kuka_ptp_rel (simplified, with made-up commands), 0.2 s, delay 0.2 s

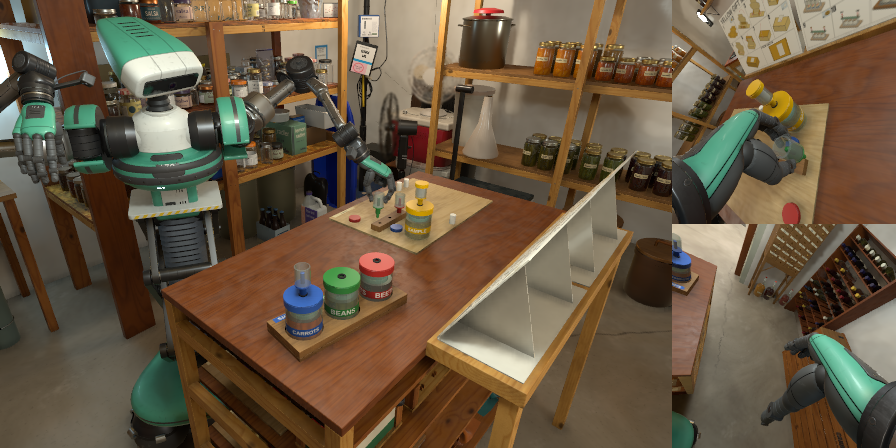R joints 98 64 -47 128 -94 109 -122, 375 -211 358, 0 0 -100, 100 0 0, 96, tips 15 -12 123, 21 106 124, 4 106 125, -13 107 122, -28 104 102. L joints 48 132 -64 124 67 -55 86, 270 604 136, 0 0 -100, -36 -93 0, 26, tips 15 -27 124, 24 -69 125, 6 -66 125, -10 -42 56, -22 -42 51. Torso joints 286. Base. Camera 1440 76 686, -85 28 -45, 31 95 0

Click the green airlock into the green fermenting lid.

L: PTP_REL {A1 -2.61, A2 -7.10, A3 8.36, A4 -1.72, A5 -0.32, A6 -7.00, A7 0.12}
L: GRIP(10.9)
